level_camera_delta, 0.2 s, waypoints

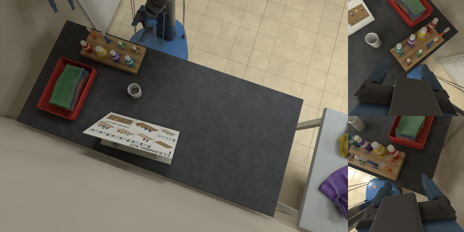R -594 985 765, 9 82 -56, -99 0 -16, 82. L -181 934 594, -55 81 -23, -39 0 92, 87. Base. Camera 1188, 0 98 18, 100 0 0

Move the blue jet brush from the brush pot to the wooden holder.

R500499500500500500503 L534497486500496500503 B500500500
